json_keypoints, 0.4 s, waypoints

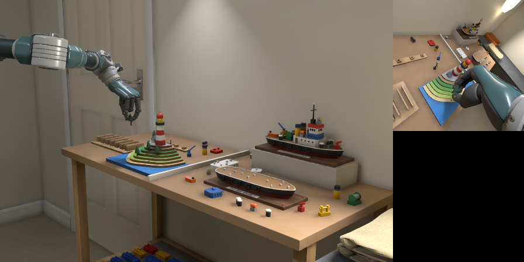R 439 -513 960, 4 0 -100, 21 -98 0, 7, tips 15 34 124, 24 55 125, 6 56 126, -10 43 56, -22 42 51. Base. Camera -860 -1632 1279, 82 53 -21, 54 -84 0
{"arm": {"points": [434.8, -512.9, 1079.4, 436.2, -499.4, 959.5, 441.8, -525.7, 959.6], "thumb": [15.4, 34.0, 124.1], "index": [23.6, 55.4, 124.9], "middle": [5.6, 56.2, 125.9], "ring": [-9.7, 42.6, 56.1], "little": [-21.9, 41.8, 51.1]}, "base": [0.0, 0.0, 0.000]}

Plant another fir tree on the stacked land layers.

{"arm": {"points": [382.2, -614.6, 1052.9, 385.3, -604.6, 932.9, 386.4, -624.6, 933.0], "thumb": [15.4, 47.4, 119.6], "index": [22.2, 49.2, 122.5], "middle": [5.5, 48.3, 122.0], "ring": [-9.8, 42.8, 55.9], "little": [-21.3, 41.0, 51.4]}, "base": [0.0, -0.2, 0.000]}
